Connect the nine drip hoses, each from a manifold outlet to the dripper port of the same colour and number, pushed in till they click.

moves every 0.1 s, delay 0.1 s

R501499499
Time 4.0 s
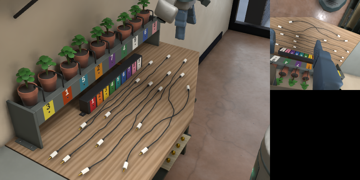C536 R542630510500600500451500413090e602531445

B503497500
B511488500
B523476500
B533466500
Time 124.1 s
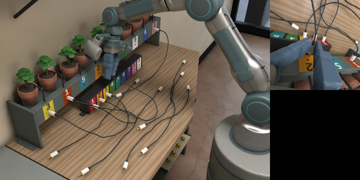C536 R473689533486596475450471418011e560595505

R500499500
hold
hold
R498498502
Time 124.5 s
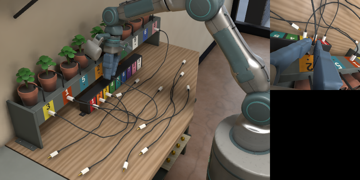C536 R473689533486596475450471418011e560595505

R496498504499501500500
R494498504
R494499504
R493498504
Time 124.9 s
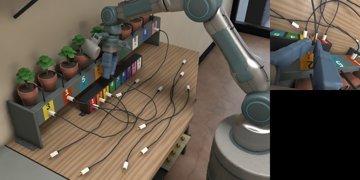C536 R472689534486596474449471419011e558597507

R493499504
R492499505501500501500
R490498507
R489498507501500502500
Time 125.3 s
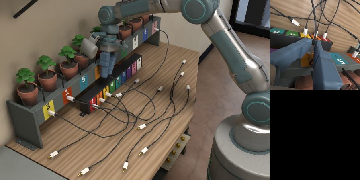C536 R469689536487596474449471419011e556599508

R487498508502501503500
R487498508
hold
hold
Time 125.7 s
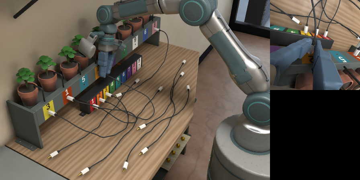C536 R467689537487596474449471419010e554601509

R495498503501500502500
R499498500501500501510
R500498500
hold
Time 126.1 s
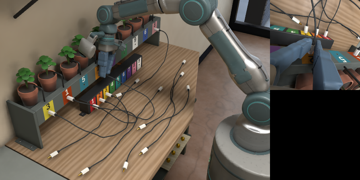C536 R467689537486596474449471419015e554600509

R502498499500499501500
hold
hold
hold
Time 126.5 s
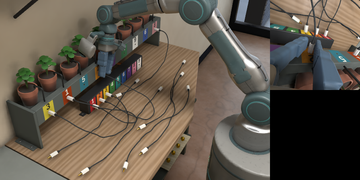C536 R467689537486596474450471419020e555600508

hold
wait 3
R502499499
hold
hold
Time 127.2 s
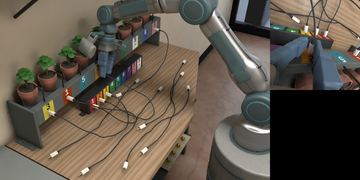C536 R467689537486596474450471419020e555599508

hold
R503491499
R507484498500501500500
R510482499500506500500
R512486499499512501500
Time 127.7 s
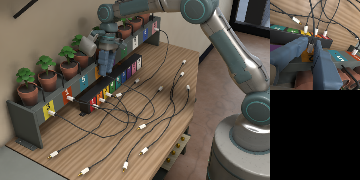C536 R468686537486596474450471419020e557598507

R513493500499520501500
R514498501499526502504
R513504501499529502500
R512508502499530502500
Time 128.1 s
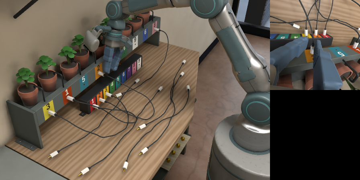C536 R472683537480595477435469431020e564592504

R511512503499530502500
R511513503499530502500
R511514503500529503500
R511515503500529503500
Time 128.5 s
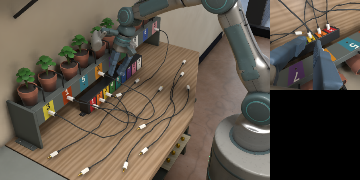C536 R477687538469594486413466464024e571587501

R511516504501529502500
R510517504501530502500
R510518504501530502500
R510518504501530502500
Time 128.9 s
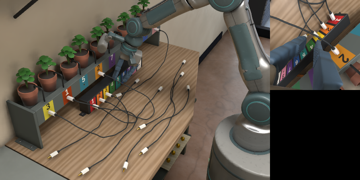C536 R481695540462593502408462506024e575584498

R510518505502530502500
R509519505502530502500
R507520505502529502500
R505519506502527502500
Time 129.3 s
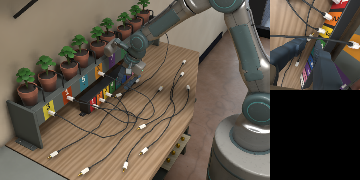C536 R485703542463591519419459542024e574584495

R502517506502521501500
R501513505501514501500
R500507503501507500500
R501502501500503500500
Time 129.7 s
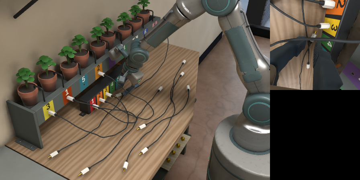C536 R485709544468590530435456562024e568587495

hold
R501498500
hold
R499501500499499501476
